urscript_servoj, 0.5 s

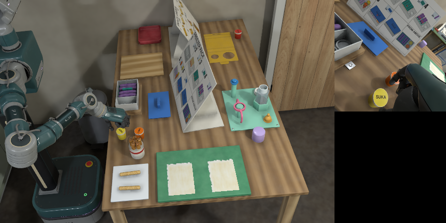R joints 83 74 -100 133 44 -58 63, 446 -188 877, 1 1 -100, 98 19 1, 35, tips 15 13 124, 15 81 126, 7 44 75, -10 40 66, -22 39 60. Torso joints 652. Base. Camera 685 -1245 1995, -2 71 -71, 99 -6 -8
servoj([1.4454, 1.2841, -1.7388, 2.3254, 0.7617, -1.0104, 1.0958])
rq_move(163)
set_thumb([0.015, 0.013, 0.124])
set_index([0.015, 0.081, 0.126])
set_middle([0.007, 0.044, 0.075])
set_ring([-0.010, 0.040, 0.066])
set_little([-0.022, 0.039, 0.060])
set_torso([0.652])
set_base([0.000, 0.000, 0.0000])

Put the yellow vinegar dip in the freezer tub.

servoj([1.3675, 1.2545, -1.7615, 2.2953, 0.6541, -0.9738, 1.1512])
rq_move(196)
set_thumb([0.015, 0.021, 0.124])
set_index([0.015, 0.072, 0.125])
set_middle([0.007, 0.044, 0.074])
set_little([-0.021, 0.039, 0.060])
